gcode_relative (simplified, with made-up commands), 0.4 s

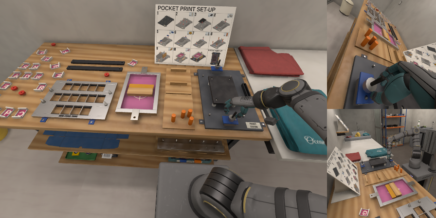R 351 -106 59, 0 0 -100, 59 81 0, 24, tips 13 21 104, 17 58 105, 3 58 105. Base. Head 3 54. Camera 13 162 543, 58 3 -81, 5 -100 0

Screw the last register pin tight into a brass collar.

G91 G1 X-27.9 Y10.7 Z0.3 A0.0 B0.0 C0.0 S24.7
